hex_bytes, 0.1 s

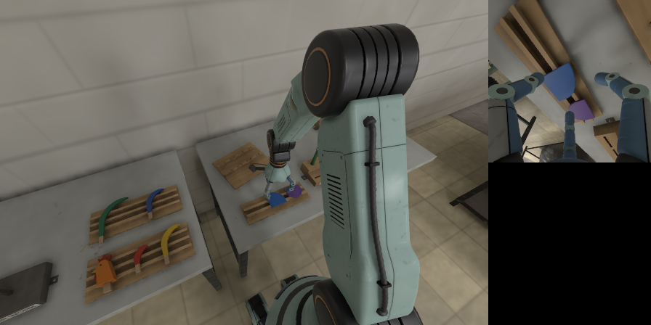R 124 656 414, 4 100 -9, 60 5 80, 88, tips 0 -52 146, 45 26 146, -45 26 147. Base. Camera 720, 0 76 64, 100 0 0

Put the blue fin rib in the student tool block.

7FF7FF80C800800800609800800800800800800800800800800800800
